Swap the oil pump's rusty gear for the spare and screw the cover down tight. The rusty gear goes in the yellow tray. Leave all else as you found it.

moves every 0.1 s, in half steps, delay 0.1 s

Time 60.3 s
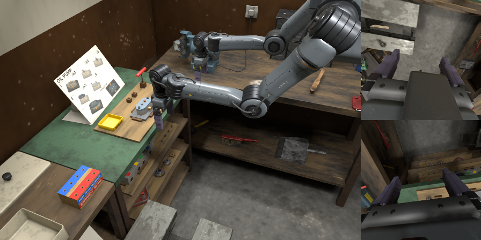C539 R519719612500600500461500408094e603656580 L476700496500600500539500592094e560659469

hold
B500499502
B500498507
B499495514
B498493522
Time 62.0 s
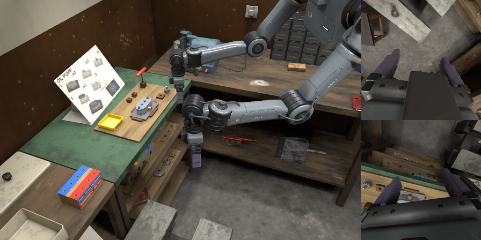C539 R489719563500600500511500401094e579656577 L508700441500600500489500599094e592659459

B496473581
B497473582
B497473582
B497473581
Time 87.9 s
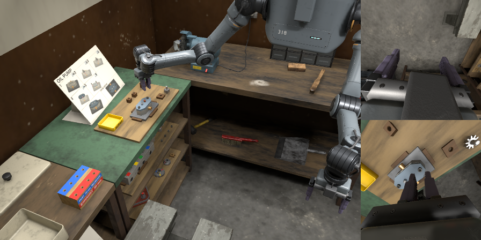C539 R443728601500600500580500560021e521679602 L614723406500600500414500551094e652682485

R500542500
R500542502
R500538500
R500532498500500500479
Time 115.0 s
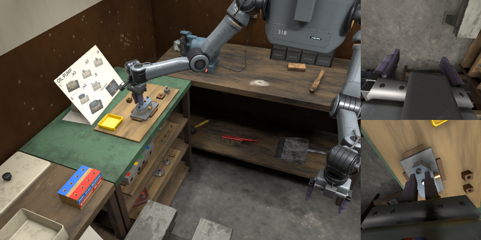C539 R434737579500600500426500567020e513673576 L614723406500600500414500551094e652682485

R497510495500614500500e489484479
R499512498500614500500e486476472
R499514498500612500500e483472469
R499514498500608500500e484472473
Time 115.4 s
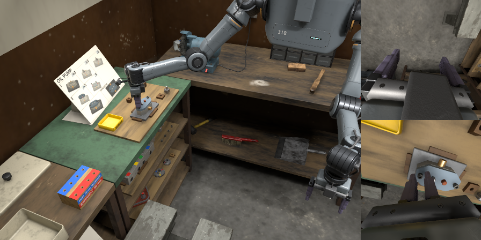C539 R434739578500600500504500600020e511669571 L614723406500600500414500551094e652682485

R500512500502592500500e488478481
R500510500502572500480e487480484
R500506500500540500500e490486489
R500502500500512500500
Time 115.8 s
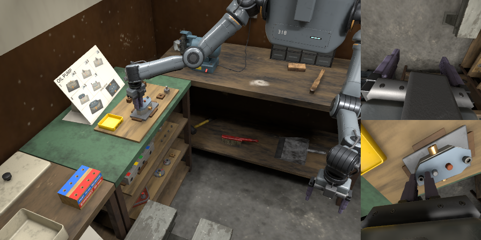C539 R433742578500600500568500574020e508664566 L614723406500600500414500551094e652682485

hold
hold
hold
R500500500500474500500
R500500500500444500500
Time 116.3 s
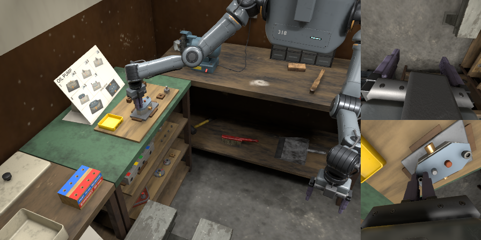C539 R434742578500600500572500570012e507663566 L614723406500600500414500551094e652682485

R498500500500416500500
R498500500500394500500e519528521
R500500500500384500500
R500500502500382500500
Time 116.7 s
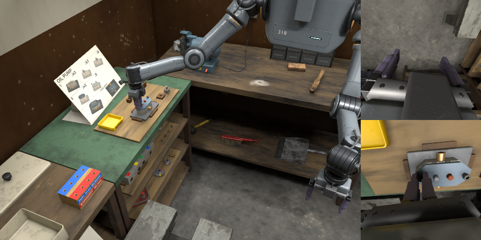C539 R433742578500600500519500598012e510667569 L614723406500600500414500551094e652682485

R500500502500384500500
R500500502500384500500e531538533
R500500502500382500500
R500500502500384500500
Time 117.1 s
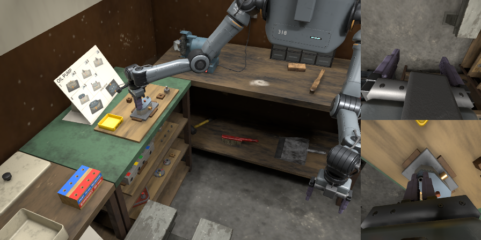C539 R434742578500600500435500576012e515674575 L614723406500600500414500551094e652682485

R500500502500384502500
R498500501500384502500
R498500501502382500500
R497500503502382500500
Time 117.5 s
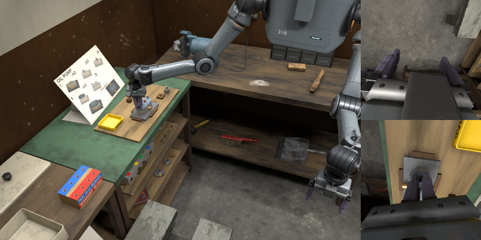C539 R434742577500600499400500497012e521680580 L614723406500600500414500551094e652682485

R497500503500384500500
R497500503500384502500
R498500501500384502500
R498500501500382502500
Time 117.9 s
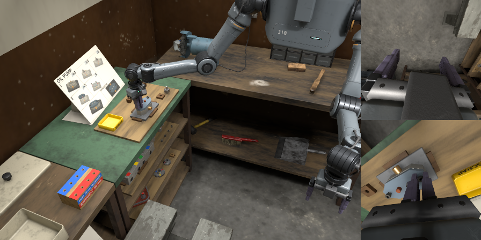C539 R434742578501600500440500420012e523682584 L614723406500600500414500551094e652682485

R496500501500384500500
R496500501500384500500
R496500501500382502500
R496500501500384502500
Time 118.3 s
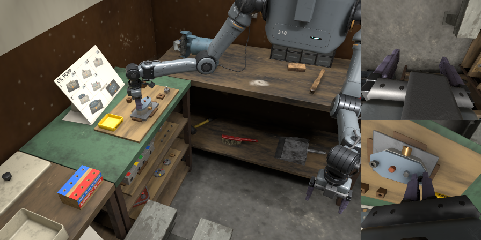C539 R434742578501600500526500403012e523682586 L614723406500600500414500551094e652682485

R496500501500384502500
R496500499500384502500
R496500499500384500500
R498500500500384500500
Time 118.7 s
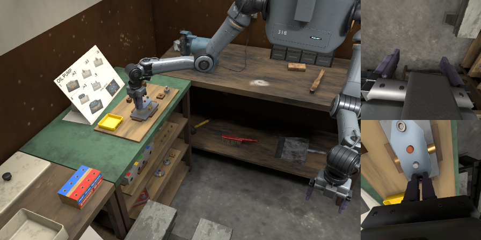C539 R434742578500600500592500460012e520680589 L614723406500600500414500551094e652682485

R498500500500382502500
R498500500500382502500
R498500500500384500500
R498500500500384500500
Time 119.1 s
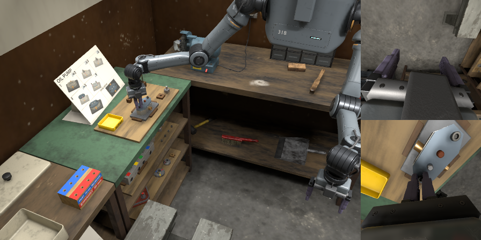C539 R434742578500600500588500547012e514675593 L614723406500600500414500551094e652682485

R498500500498384500500
R498498500500384500500
R500498500500382500500
R500498500500384500500e482474516
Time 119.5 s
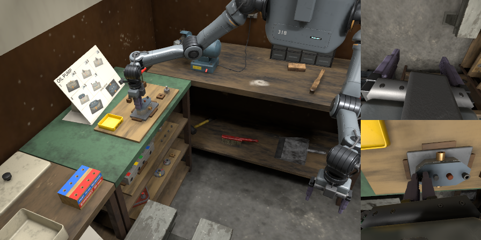C539 R434742578500600500519500598012e507667599 L614723406500600500414500551094e652682485

R500498500500384500500
R500498502500388500510
R500500502500408500508e490486506
R500500502500432500500
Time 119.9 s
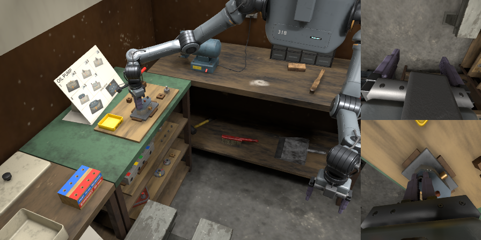C539 R434742578500600500436500577012e503661602 L614723406500600500414500551094e652682485

R500500502500462500500
hold
hold
hold
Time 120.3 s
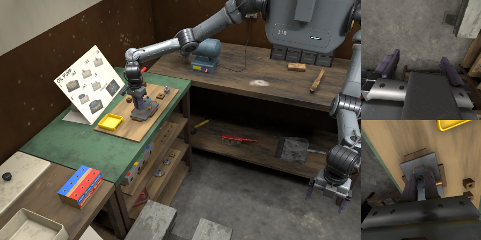C539 R434742578500600500414500552020e503660603 L613723406500600500414500551094e652682485

hold
hold
R500500500500526500500
R500500500500556500500
R500500498500586500500
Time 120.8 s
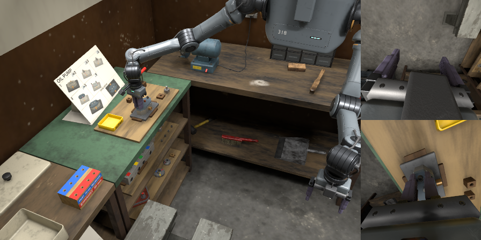C539 R433742578500600500419500559020e503660603 L614723406500600500414500551094e652682485

R500500498500606500500e514522487
R498500500500614500500
R500500500500616500500
R500500500500616500500e521530483
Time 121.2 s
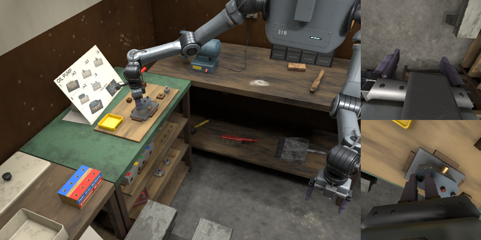C539 R433742578500600500482500598020e505664600 L614723406500600500414500551094e652682485

R500502500500616500500
R502502500502616500500
R500500500502616500500e531532475
R500500500500616500500
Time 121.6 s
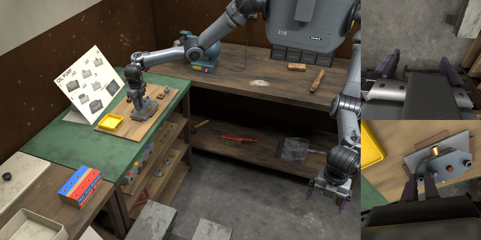C539 R433742578500600500566500575020e510671596 L614723406500600500414500551094e652682485

R500500500500616500500
R500500500502616500500
R500500500502616500500
R500502500500614500500
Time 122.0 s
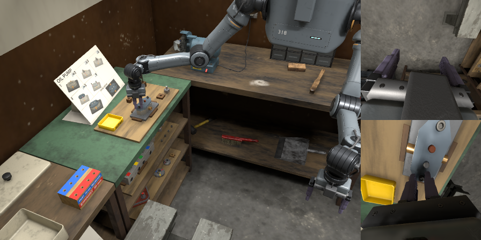C539 R433742578500600500600500495020e517677591 L614723406500600500414500551094e652682485

R500500500500614500500
R500500500502616500500
R500500500502616500500
R500500498500614500500
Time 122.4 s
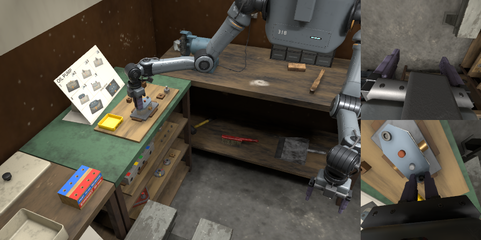C539 R433742578500600500559500419020e522681587 L614723406500600500414500551094e652682485

R498500500500614500500
R498500500502616500500
R500500500502616500500
R500500500502614500500
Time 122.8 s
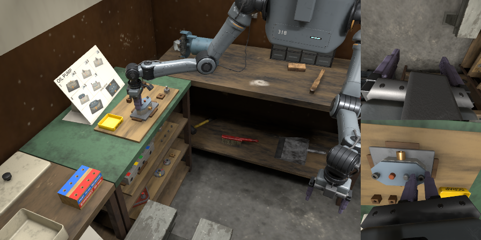C539 R433742578500600500473500404020e523682585 L614723406500600500414500551094e652682485

R500500500500614500500
R500500500500616500500
R500500500502616500500
R500498500502616500500
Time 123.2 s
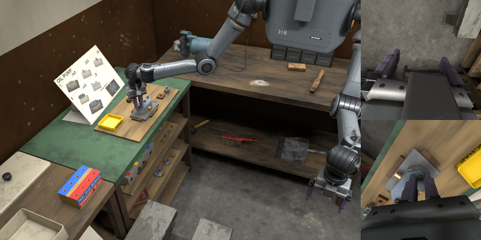C539 R434742578500600499408500461020e522681582 L614723406500600500414500551094e652682485

R500500500500614500500
R498500500500614500500
R500500500500616500500
R500500500502616500500e475474475
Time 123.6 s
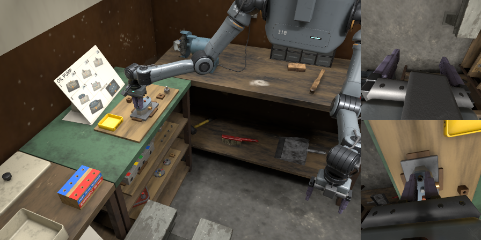C539 R433742578500600499412500547020e518677578 L614723406500600500414500551094e652682485

R500500500502614499500
R500498502500614498500
R498498500500616500500
R500500500500616500500e478470474
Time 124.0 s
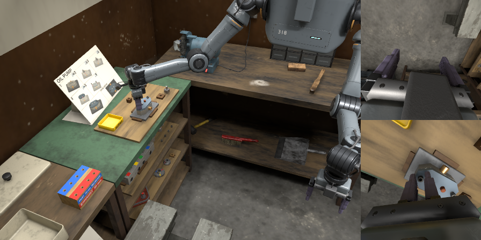C539 R433742578500600500482500598020e512670571 L614723406500600500414500551094e652682485

R502502499500610498480
R500500500502592499500
R498498500502568500500
R500500500500536500500
